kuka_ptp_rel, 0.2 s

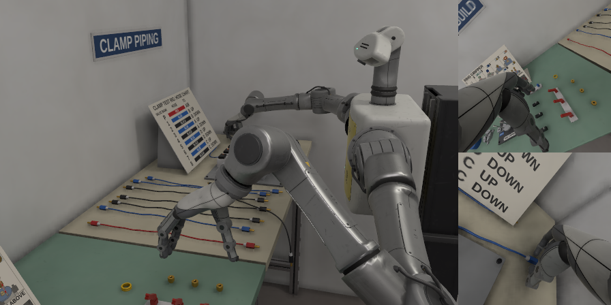R joints 35 81 -41 67 77 -45 6, 628 -772 865, -3 -14 -99, 98 -19 0, 12, tips 16 30 122, 18 71 124, 7 47 80, -11 44 71. L joints -12 70 48 135 81 -97 27, 403 527 1053, 0 0 -100, -100 0 0, 104, tips 9 10 133, 25 -112 135, 7 -113 135, -11 -113 131. Torso joints 650. Base. Camera 192 1183 1469, 22 -92 -32, -97 -23 -1

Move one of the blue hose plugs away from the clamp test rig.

R: PTP_REL {A1 0.03, A2 -0.04, A3 -0.01, A4 -0.08, A5 0.02, A6 -0.01, A7 -0.06}
R: GRIP(11.9)
R: SET_thumb({thumb_x -0.1, thumb_y 1.6, thumb_z 0.0})
R: SET_index({index_x 0.1, index_y -1.7, index_z -0.3})
